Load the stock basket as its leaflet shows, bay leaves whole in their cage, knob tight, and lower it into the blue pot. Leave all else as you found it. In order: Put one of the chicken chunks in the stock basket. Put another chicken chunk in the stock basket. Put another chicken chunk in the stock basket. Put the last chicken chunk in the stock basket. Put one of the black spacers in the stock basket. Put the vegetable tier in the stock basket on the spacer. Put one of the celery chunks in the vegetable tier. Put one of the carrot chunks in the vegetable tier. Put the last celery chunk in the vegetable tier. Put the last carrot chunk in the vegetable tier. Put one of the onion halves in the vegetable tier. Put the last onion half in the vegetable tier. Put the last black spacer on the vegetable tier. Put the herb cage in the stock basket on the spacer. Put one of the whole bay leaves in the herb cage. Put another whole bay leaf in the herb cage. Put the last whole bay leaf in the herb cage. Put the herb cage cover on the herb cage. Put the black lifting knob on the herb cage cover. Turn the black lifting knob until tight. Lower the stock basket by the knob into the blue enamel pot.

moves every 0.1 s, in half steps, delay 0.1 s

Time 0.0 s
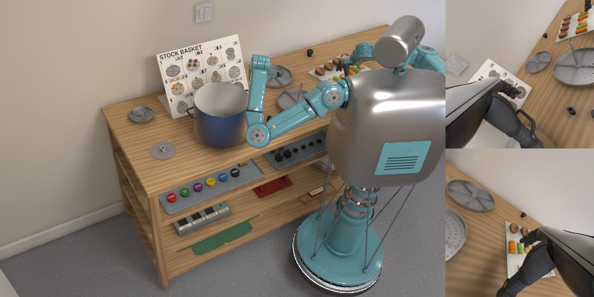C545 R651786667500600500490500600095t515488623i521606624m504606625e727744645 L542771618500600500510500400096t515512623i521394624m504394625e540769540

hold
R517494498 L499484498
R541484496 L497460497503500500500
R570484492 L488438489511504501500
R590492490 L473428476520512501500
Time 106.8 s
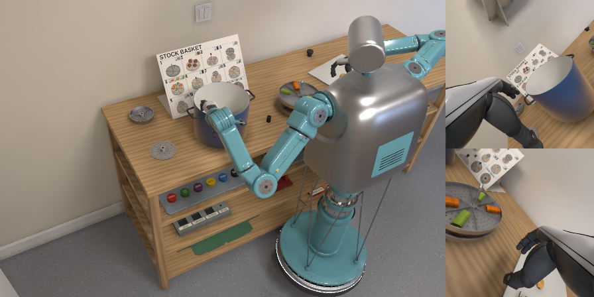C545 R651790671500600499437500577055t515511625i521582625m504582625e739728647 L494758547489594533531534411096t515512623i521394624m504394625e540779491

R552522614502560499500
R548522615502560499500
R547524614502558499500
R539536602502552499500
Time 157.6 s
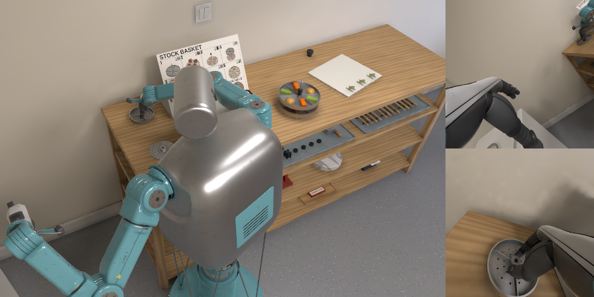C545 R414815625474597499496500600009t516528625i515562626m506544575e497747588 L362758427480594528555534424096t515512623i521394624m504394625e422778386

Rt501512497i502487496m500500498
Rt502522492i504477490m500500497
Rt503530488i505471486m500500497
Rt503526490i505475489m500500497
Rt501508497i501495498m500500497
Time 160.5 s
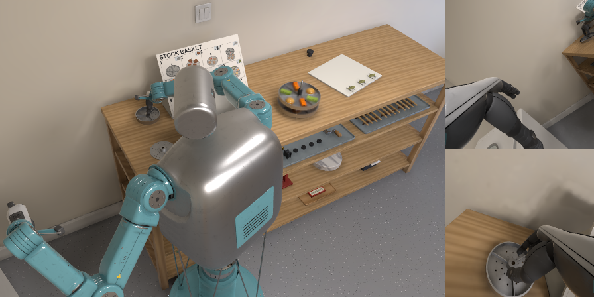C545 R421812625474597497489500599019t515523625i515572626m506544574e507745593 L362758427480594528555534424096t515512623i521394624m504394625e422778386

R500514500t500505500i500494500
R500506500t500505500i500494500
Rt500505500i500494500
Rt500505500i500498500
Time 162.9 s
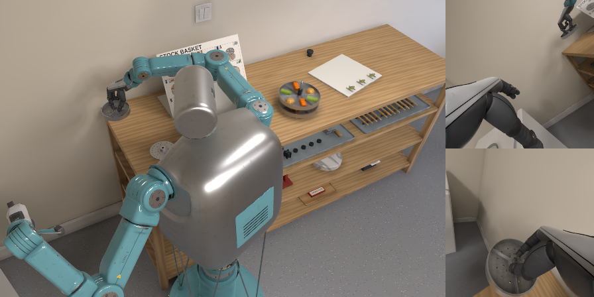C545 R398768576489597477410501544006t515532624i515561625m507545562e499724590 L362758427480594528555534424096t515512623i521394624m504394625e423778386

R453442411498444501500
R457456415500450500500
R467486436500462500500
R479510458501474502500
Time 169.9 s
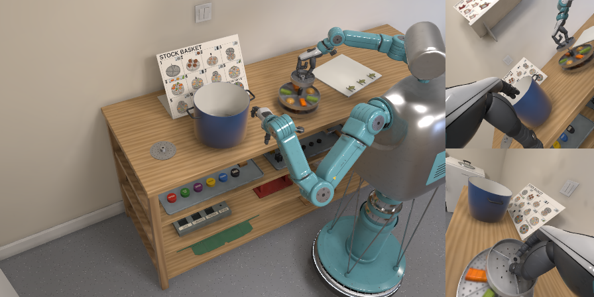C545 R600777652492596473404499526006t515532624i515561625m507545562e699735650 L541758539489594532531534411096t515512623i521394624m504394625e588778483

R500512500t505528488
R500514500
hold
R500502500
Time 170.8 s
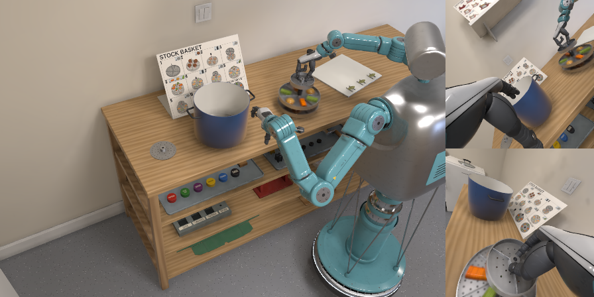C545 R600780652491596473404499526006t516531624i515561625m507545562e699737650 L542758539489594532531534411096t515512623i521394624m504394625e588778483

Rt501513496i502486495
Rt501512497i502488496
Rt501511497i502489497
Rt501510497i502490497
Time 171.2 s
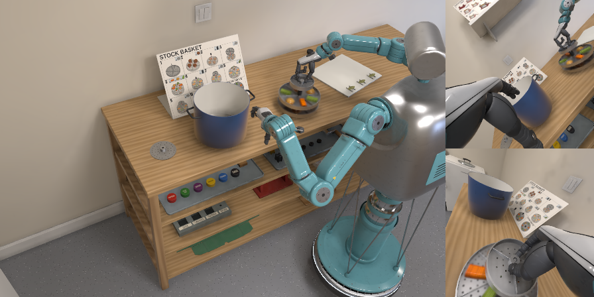C545 R600782652492596473404499526007t516530624i515561625m507545562e699738650 L541758540489594532531534411096t515512623i521394624m504394625e588778483

R500500500i501491497
R500510500t501509498e501498502
R500526500i501491498
R500534500i501492498
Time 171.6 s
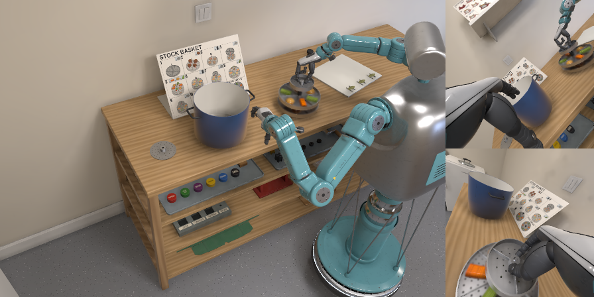C545 R600783652491596473404499526008t516530624i515562625m507545562e699738650 L541758539489594532531534411096t515512623i521394624m504394625e588778483

R500534500
R500524500t500508498
R500512500
hold
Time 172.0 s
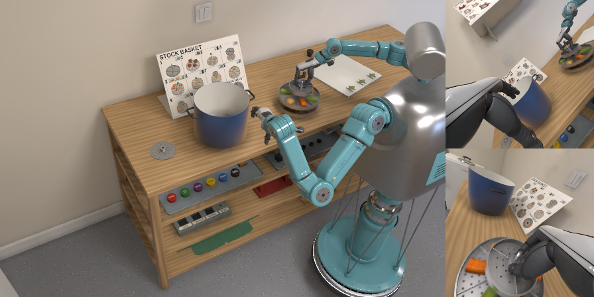C545 R600790652492596473404499526008t516530624i515562626m507545562e699742649 L541758539489594532531534411096t515512623i521394624m504394625e588778483

Rt501508498
hold
Rt501504499i501496499
Rt499500500i500499500
R500500500t500499500i500501500
Rt500499500i500502500
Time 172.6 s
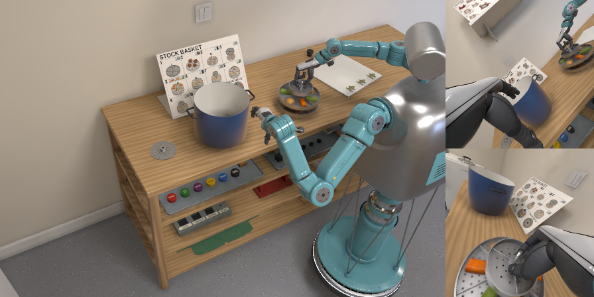C545 R600790652492596473404499526009t516529625i515563626m507545562e699742649 L541758539489594532531534411096t515512623i521394624m504394625e588778483

Rt500498500i500502500
Rt500497500i500503500
Rt500493500i500507500m500499504
Rt500495500
Rt500498500i500503500m500500506
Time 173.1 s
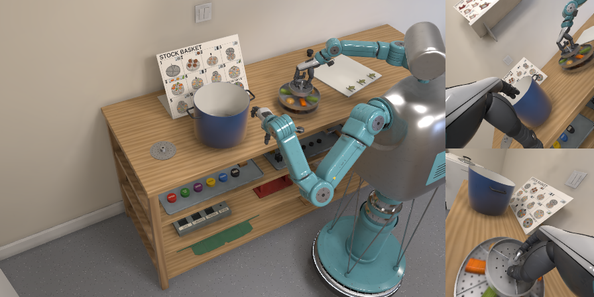C545 R600790652492596473404499526017t515524625i515569626m507544565e699742649 L541758539489594532531534411096t515512623i521394624m504394625e588778483

Rm499500506
Rm499500506
Rm500499504
Rm500500503
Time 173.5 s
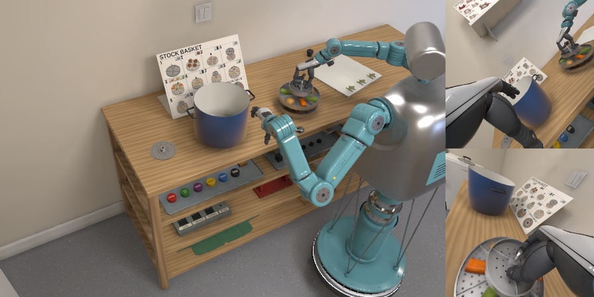C545 R600790652492596473404499526019t515523625i515571626m506544572e699742649 L541758539489594532531534411096t515512623i521394624m504394625e588778483

Rm500500502
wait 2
R500474500
R500446500
R500438500
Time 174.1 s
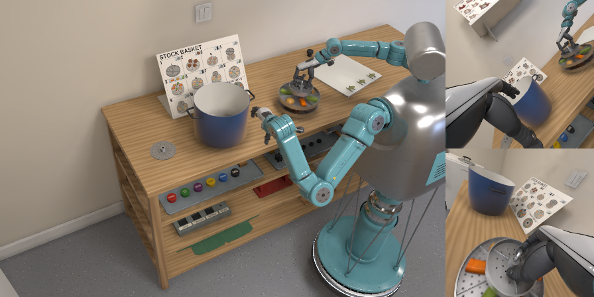C545 R600788652491596473404499526019t515523625i515571626m506544574e699741649 L541758540489594532531534411096t515512623i521394624m504394625e588778483

R500448500
R500470500
hold
R502500499
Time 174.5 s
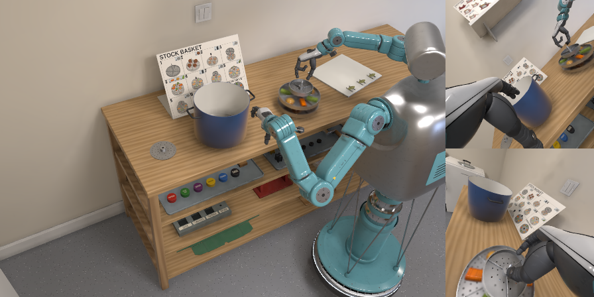C545 R600777652491596473404499526019t515523625i515571626m506544574e699736650 L541758539489594532531534411096t515512623i521394624m504394625e588778483

hold
R500500500
hold
Rt500496500i500505500
Rt500486501i499517501
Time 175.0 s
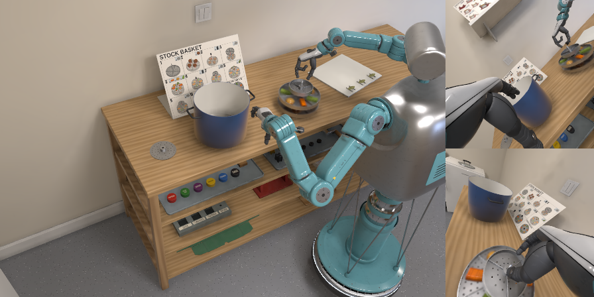C545 R600777652492596473404499526019t515523625i515571626m506544574e699736650 L541758539489594532531534411096t515512623i521394624m504394625e588778483

Rt500475501i500524500
Rt500472499i500528497
Rt500479497
hold
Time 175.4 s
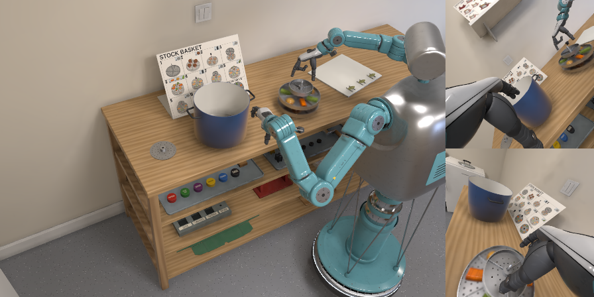C545 R600777652492596473404499526061t515496625i515600625m506544574e699736650 L541758539489594532531534411096t515512623i521394624m504394625e588778483

hold
hold
hold
R518486508501504502500t500503501i500490502e521484511
R540476518503510500500t500509501i500485501
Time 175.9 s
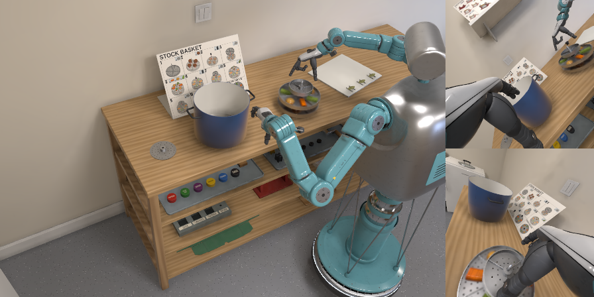C545 R600777652492596473404499526070t515488623i515605624m506544574e699736650 L541758539489594532531534411096t515512623i521394624m504394625e588778483

R566490530506516498500t500511501i500485496
R585516537510522496500t500511500i500488490
R595530542510524496500t500509496i501489483
R598538542509524495500t500510490i501489487e592500520
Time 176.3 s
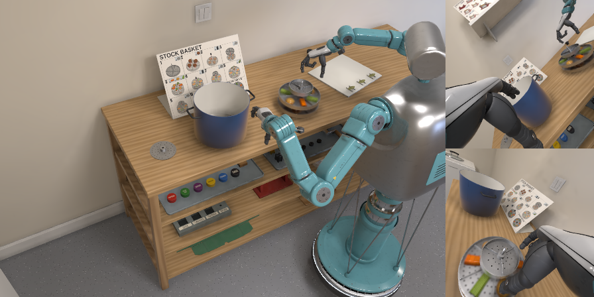C545 R613776658489597479407498537049t515500625i515586620m506544574e713732656 L541758539489594533531534411096t515512623i521394624m504394625e588778483

R598542542509524495500t500512483i501490493e588502513
R595542542509524495500t500510486i500497499e583506507
R595544542508524493500t501511492i500496500e581510501
R596544543509524492500t499500501e577512496
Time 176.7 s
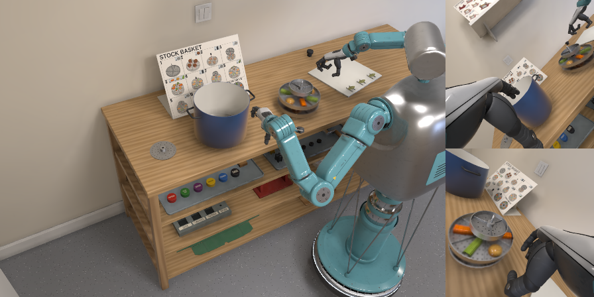C545 R634784668489599488415497553028t516515609i516573608m506544574e732733659 L541758539489594533531534411096t515512623i521394624m504394625e588778483

R596544543509524492500t500502500i501494499m500500497e571512493
R596546543509524492500t501504499i500499500m500500501
R595546542509524492500t501501498i500501500m500500501
R594548540506522492500t501503498
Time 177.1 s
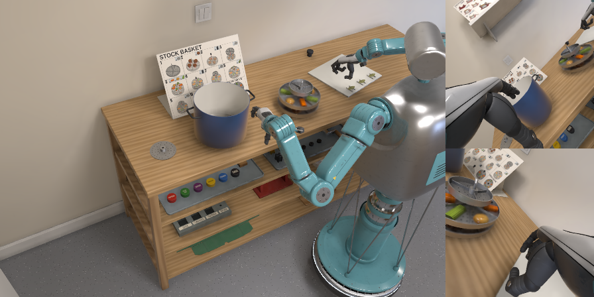C545 R654794677492600496426497568021t516520608i517569607m506544573e749736658 L541758539489594533531534411096t515512623i521394624m504394625e588778483

R583552537506520492500
R566558530505518493500
R539558517503510495500t500501500e513518494
R514552507e499516498
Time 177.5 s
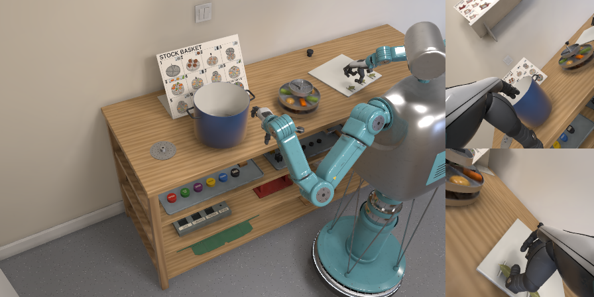C545 R672805685497600501437497578019t517522606i517571608m506544574e759741654 L542758539489594533531534411096t515512623i521394624m504394625e588778483

R498530501e494510500
hold
R500500500
hold
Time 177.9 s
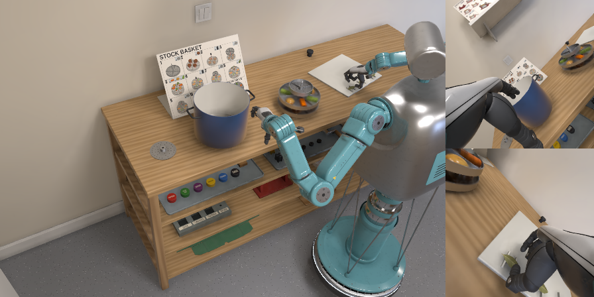C545 R674812686499600502438498579019t517523606i517571608m506544574e759743654 L541758539489594532531534411096t515512623i521394624m504394625e588778483

hold
R499508498500496500500
R499518498501494502500
R499524498501494502500
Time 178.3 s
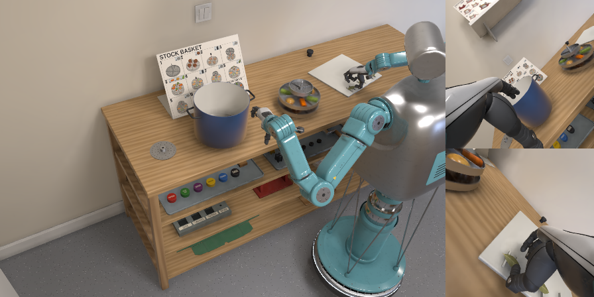C545 R674814686498600502437497577019t517523606i517571608m506544574e759743654 L541758539489594532531534411096t515512623i521394624m504394625e588778483

R499522498
R499514498500498500500
hold
hold
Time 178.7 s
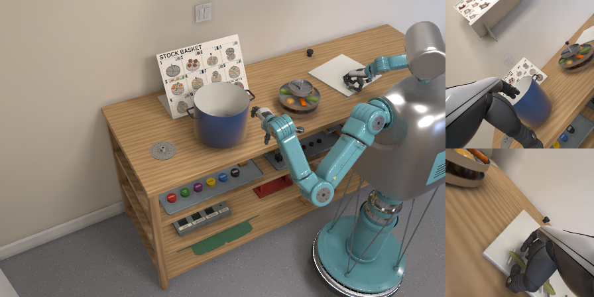C545 R674817686498600502435497576019t517523606i517571608m506544574e759745654 L541758539489594532531534411096t515512623i521394624m504394625e588778483

hold
R500504500t501505500i501495500
R501506502
R501506502i500495500
R500502500499500498500t500502500i500495500
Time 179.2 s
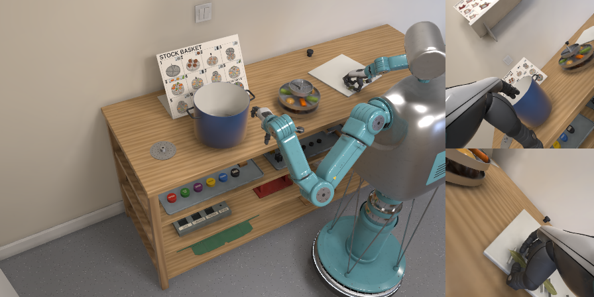C545 R674818686498600502435497576013t517527606i518567608m506544574e758746654 L541758539489594532531534411096t515512623i521394624m504394625e588778483

Ri500495500
Rt500502500i501495500
Rt500503500i500495500
Rt500499500i500499500
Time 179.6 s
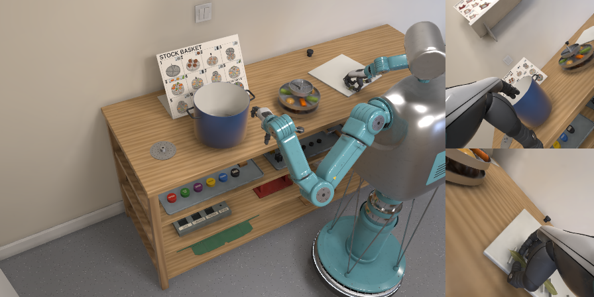C545 R674818686499600502435498576009t517529606i518562608m506544574e758746654 L541758539489594532531534411096t515512623i521394624m504394625e588778483

Rt500501499i500498499m500500498
Rm500500497
R500500500t500503499i500497499m500500497
R500498500m500500497
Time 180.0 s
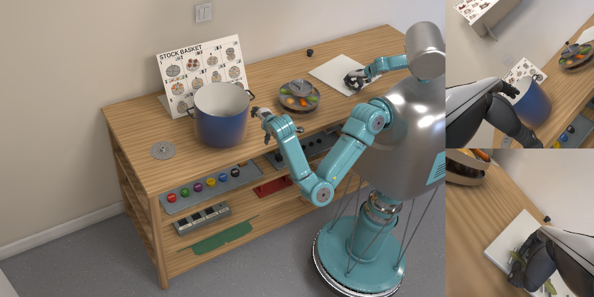C545 R674818686499600502435498576007t517529606i518561608m506544572e758746654 L541758539489594532531534411096t515512623i521394624m504394625e588778483

R500496500m500500497
R500492500
R500488500
R500488500
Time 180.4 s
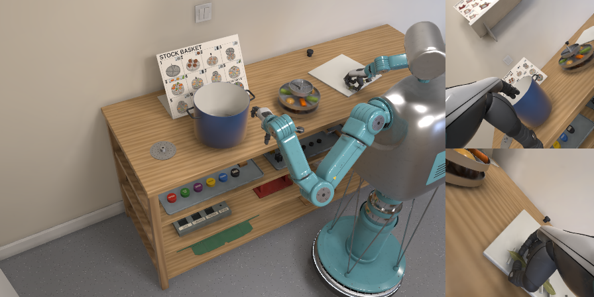C545 R674817686499600502435498576006t517530606i518561608m506544569e758745654 L541758539489594532531534411096t515512623i521394624m504394625e588778483

hold
hold
R500498500
hold
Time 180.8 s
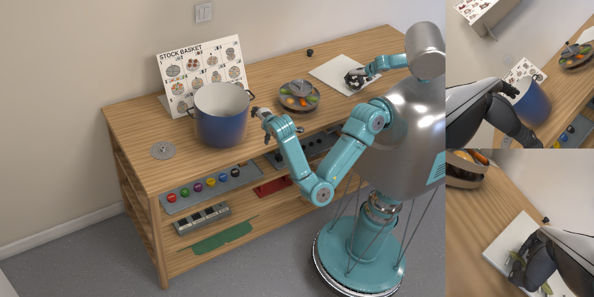C545 R674816686499600502435498576006t517530606i518561608m506544569e759745654 L541758539489594532531534411096t515512623i521394624m504394625e588778483

hold
hold
R500472500
R496444498
R471430491500506500500e485468510
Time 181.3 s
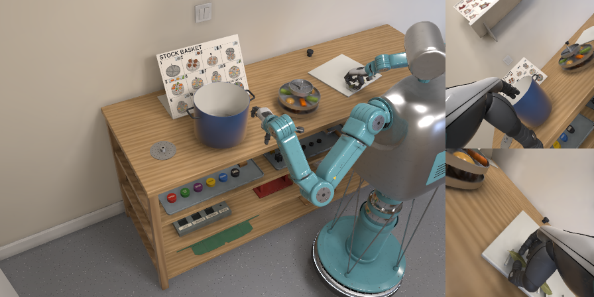C545 R674813686499600502435498576006t517530606i518561608m506544569e759744654 L541758540489594532531534411096t515512623i521394624m504394625e588778483

R443430481500512500500e455472518
R415436470500514500500e426478522
R402446464500516500500e404484521
R398452462500518500500e388482515
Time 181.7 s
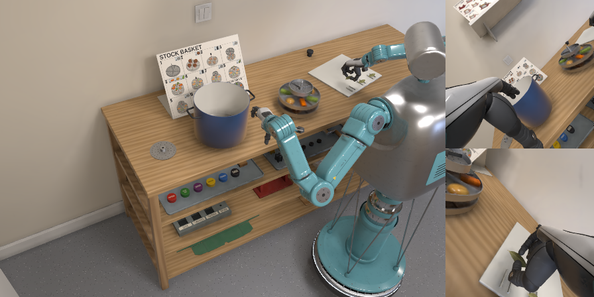C545 R663799682498600502440497580006t517531606i518561608m506544569e751738657 L541758539489594532531534411096t515512623i521394624m504394625e588778483

R396454464500520500500
R395454462500520500500
R395456462500518500500
R395456462500518500500
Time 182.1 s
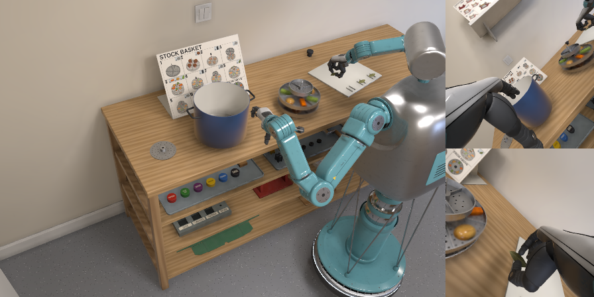C545 R641789674499600502453498588006t517531606i518561608m506544569e726735658 L541758540489594532531534411096t515512623i521394624m504394625e588778483

R396456461500518500500e380474464
R396456461501518502500e384474453
R398462462503518500500e385478439
R407482467503516500500
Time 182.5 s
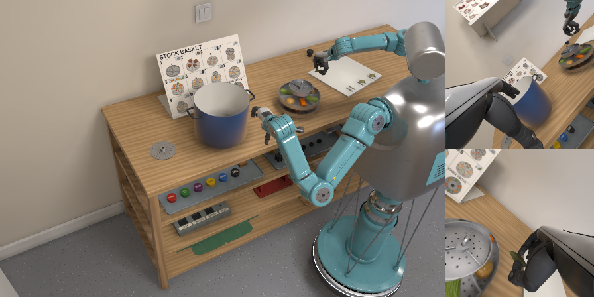C545 R618779666499600501465498594006t517531606i518561608m506544569e701730651 L541758539489594532531534411096t515512623i521394624m504394625e588778483

R422504472501514502500
R454530484
R485544495
R501532502
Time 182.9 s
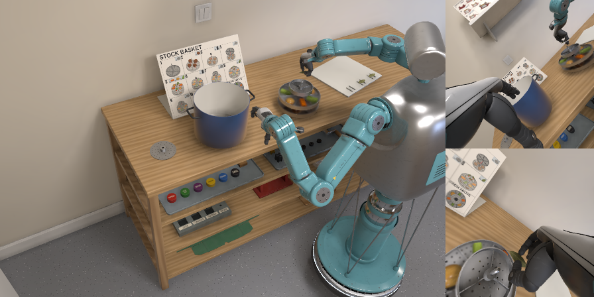C545 R602779659500600502474498597006t517531606i518561608m506544569e683731638 L541758539489594532531534411096t515512623i521394624m504394625e588778483

R501512502
hold
hold
R503504497500504500500
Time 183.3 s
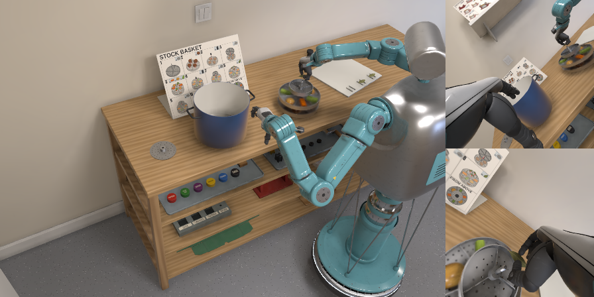C545 R602783660499600502474497597006t517531606i518561608m506544569e683733638 L541758539489594532531534411096t515512623i521394624m504394625e588778483

R503508495500508500500
R502514490500508500500
R503518492500508500500
R503524495t501500500i501497498
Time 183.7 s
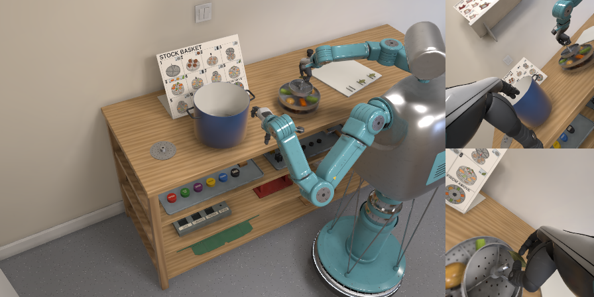C545 R602785658499600502478497598006t517531606i518561608m506544569e682734637 L541758539489594532531534411096t515512623i521394624m504394625e588778483

R500526497
R499522498500502500500
R500514500
R500508500
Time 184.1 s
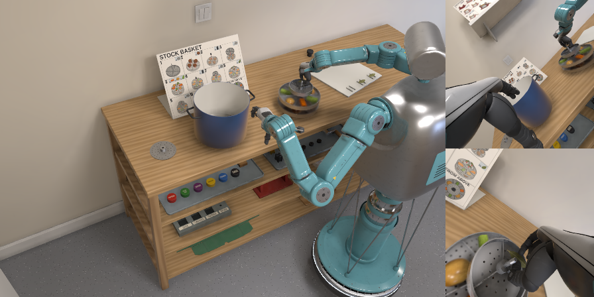C545 R603790658499600502481497598006t518530606i519560607m506544569e681737637 L541758539489594532531534411096t515512623i521394624m504394625e588778483

hold
hold
hold
Ri500499500
Ri500499500
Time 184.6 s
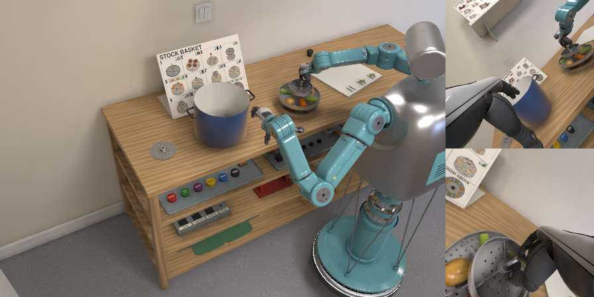C545 R603791658499600502481497598006t518530606i519560607m506544569e681737636 L541758539489594532531534411096t515512623i521394624m504394625e588778483

Rt500499500i500501500
Rt500498500i500502499
Rt500496501i500503500
Rt499495500i499506500m500500501
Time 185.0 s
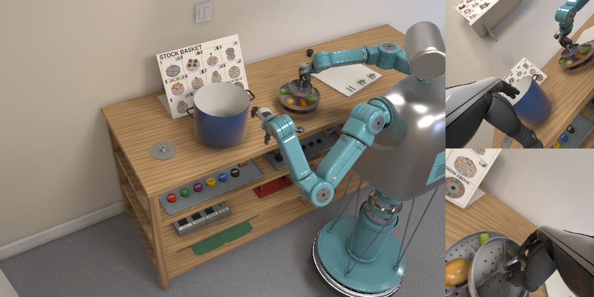C545 R603791658499600502481497598008t518529606i519561607m506544569e681737636 L541758539489594532531534411096t515512623i521394624m504394625e588778483

Rt498491500i498511501m500500503
Rt498487503i498515501m500500504
Rt497487508i498514506m500500504
Rt498492506i499510506
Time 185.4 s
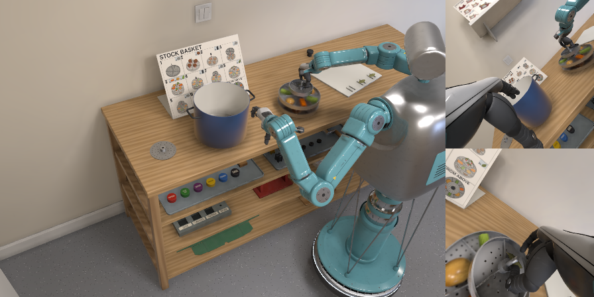C545 R603791658499600502481497598024t516519608i517572608m506544571e681737636 L541758539489594532531534411096t515512623i521394624m504394625e588778483

Ri499505504
Rt498494502
R502508499t497493503
R502508499t497492502
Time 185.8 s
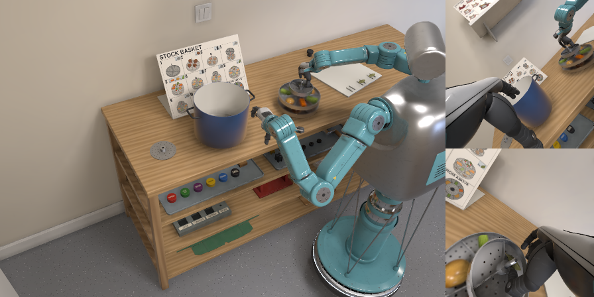C545 R603790658499600502481498598032t515515612i515582614m506544574e681737636 L541758539489594532531534411096t515512623i521394624m504394625e588778483

R500504503502500499500t500495501
R500498506t502500499
R498496507t502502499
R498496507
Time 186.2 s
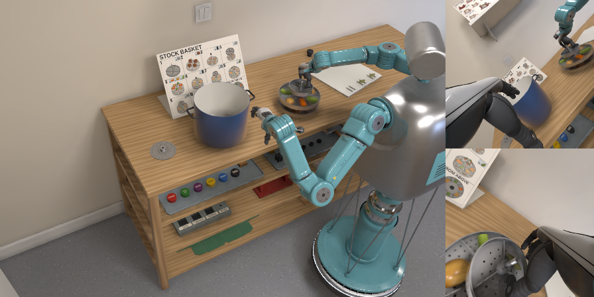C545 R603791658500600502481497598039t514509614i515582614m506544574e681737636 L541758539489594532531534411096t515512623i521394624m504394625e588778483

R498496507
R498498507
R498498507
R498498507
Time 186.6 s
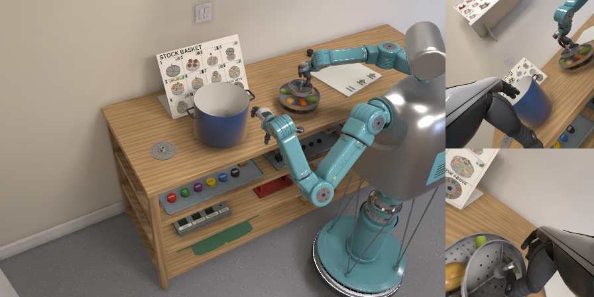C545 R602790660500600503481497598037t515510613i515582614m506544574e681737636 L541758539489594532531534411096t515512623i521394624m504394625e588778483

R499496508
R499496508
R499498508
R498498507
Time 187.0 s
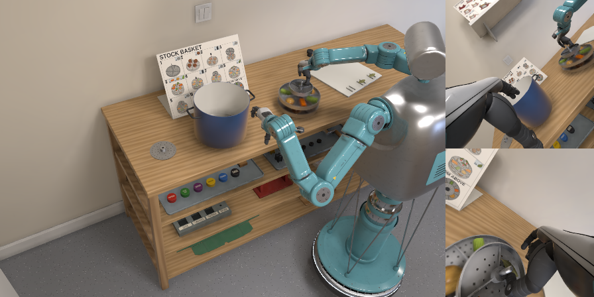C545 R602789662499600503481497598037t515510613i515582614m506544574e681737636 L541758539489594532531534411096t515512623i521394624m504394625e588778483

hold
R498498504
hold
R500500503
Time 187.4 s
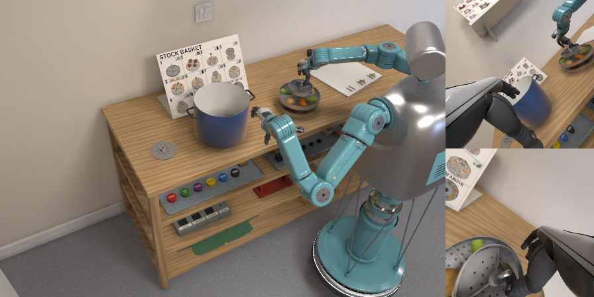C545 R602789663500600503481497598037t515510613i515582614m506544574e680736636 L541758539489594532531534411096t515512623i521394624m504394625e588778483

hold
hold
hold
R500468500t501506493i501495493e503476503
R507440502500498500500t501512493i501489494e511460512
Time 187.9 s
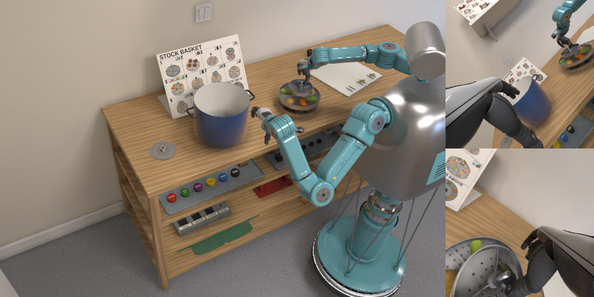C545 R602788663500600502481498598037t515511613i515582614m506544574e680736636 L541758539489594532531534411096t515512623i521394624m504394625e588778483

R541446520500494500500t500502500i500499500e547466544
R578474538500490500500t500501499i500500499m500500498e586484571
R604500552499488498500t500501498i500498498m500500501e610498577
R614518554499486498500t501505497i501498497m500500501e622508569
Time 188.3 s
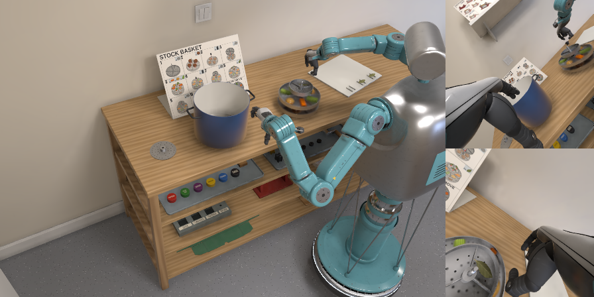C545 R613779669499600503476497597027t516517609i516577609m506544573e690730644 L541758539489594533531534411096t515512623i521394624m504394625e588778483

R617528554499486498500t501503498i501497499e627512556
R617530554499486498500t500500499i500499500e628514542
R615530556497486500500t500500499i500498500m500500498e627514529
R614530554498486501500t500502500i500497500m500500501e626512517
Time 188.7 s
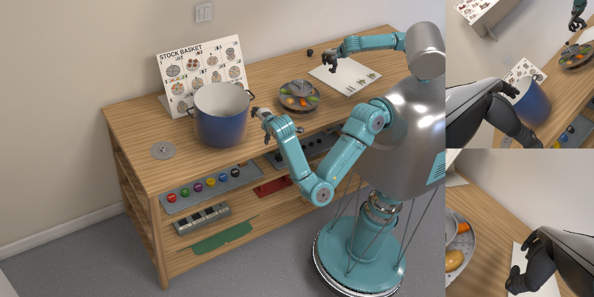C545 R638785680499600503466497594023t516520606i517574607m506544574e717732657 L541758539489594533531534411096t515512623i521394624m504394625e588778483

R614528554500486500500t500501500i500498499m500500499e622510505
R614528554499486498500i500499500m500500501e615510495
R614530554499486498500i500499500e610510486
R614530554500486500500t500502500i500498500m500500498e603506478
